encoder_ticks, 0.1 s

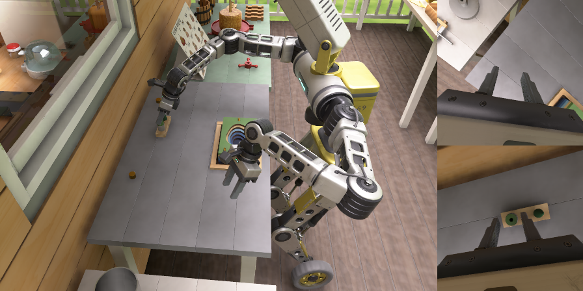R joints 94 23 -102 70 -105 69 63, 628 -147 83, 41 -8 -91, -19 -98 0, 42. L joints 105 80 -92 128 -100 89 65, 397 332 170, 36 11 -93, 30 -95 0, 45. Torso joints 364. Base. Camera 480 1007 956, -5 -74 -67, -100 9 -2
3116,2315,888,2848,853,2830,2760,42,3245,2953,1004,3506,912,3065,2791,45,364,0,0,2048

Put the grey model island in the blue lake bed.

3113,2315,887,2848,851,2826,2760,42,3245,2953,1004,3506,912,3065,2792,45,364,0,0,2048
